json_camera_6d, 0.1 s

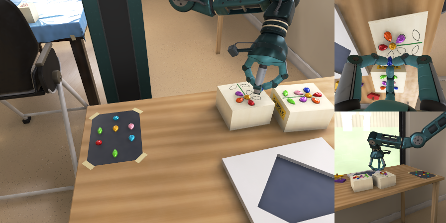R 257 -62 726, 2 79 62, 46 -55 69, 13, tips 0 -16 137, 12 7 136, -13 7 136. Base. Camera 1299, -5 -76 -64
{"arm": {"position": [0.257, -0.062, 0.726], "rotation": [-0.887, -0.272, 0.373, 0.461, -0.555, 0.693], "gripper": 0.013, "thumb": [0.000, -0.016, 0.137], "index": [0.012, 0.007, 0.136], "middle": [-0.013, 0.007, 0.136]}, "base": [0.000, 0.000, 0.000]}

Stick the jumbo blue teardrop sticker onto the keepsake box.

{"arm": {"position": [0.258, -0.056, 0.732], "rotation": [-0.888, -0.270, 0.373, 0.460, -0.562, 0.688], "gripper": 0.000, "thumb": [0.000, -0.012, 0.134], "index": [0.007, 0.002, 0.131], "middle": [-0.008, 0.003, 0.132]}, "base": [0.000, 0.000, 0.000]}
